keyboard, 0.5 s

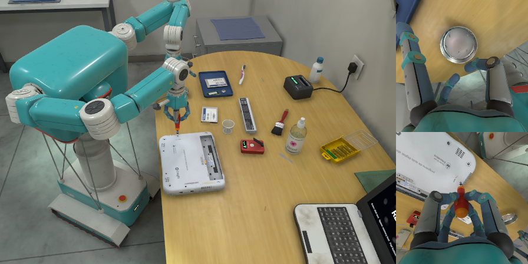R -56 796 898, 0 100 3, 4 -3 100, 17, tips 0 -15 121, 14 0 122, 0 14 122, -16 0 122. L -84 837 1212, 0 100 0, 16 0 -99, 17, tips 0 15 111, 93 0 111, 0 -15 112, -96 0 108. Base. Camera 1674, 2 69 72, 100 -3 0

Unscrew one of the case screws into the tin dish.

R> s2 q63 l1 x15 L> x1
